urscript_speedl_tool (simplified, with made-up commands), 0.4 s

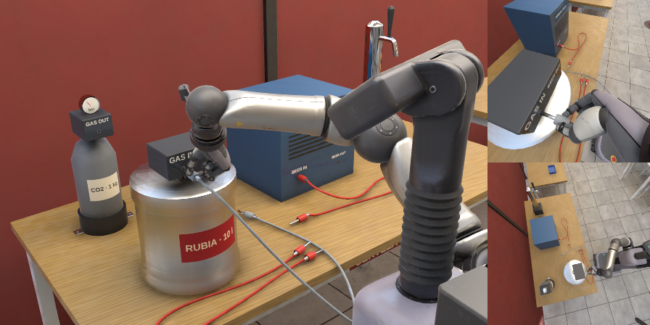R -112 455 978, -63 72 29, 76 49 42, 4, tips 12 28 104, 13 51 105, 6 38 53, -8 36 47. Base. Camera 749, -2 41 91, 100 4 0

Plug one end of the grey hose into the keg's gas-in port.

speedl(in_tool([0.006, -0.001, 0.004, 0.00, 0.00, 0.00]), a=5)
rq_move(255)
set_thumb([0.000, 0.000, 0.000])
set_index([0.000, 0.000, 0.000])
set_middle([0.000, 0.000, 0.000])
set_ring([0.000, 0.000, 0.000])
set_base([0.000, 0.000, 0.000])
